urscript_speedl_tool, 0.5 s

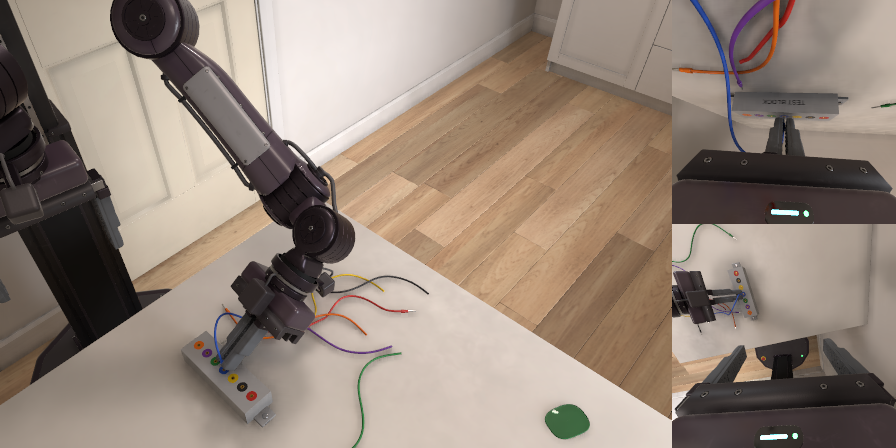R -298 436 405, 0 100 0, -78 0 -62, 110. L -152 650 424, -62 61 -49, 62 -1 -79, 4. Camera 697, -1 69 72, 100 1 0

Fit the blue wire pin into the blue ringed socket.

speedl(in_tool([0.000, 0.000, 0.000, 0.00, 0.00, 0.00]), a=5) # right
rq_move(0) # right
speedl(in_tool([0.004, 0.001, 0.004, 0.00, 0.00, 0.00]), a=5) # left
rq_move(255) # left
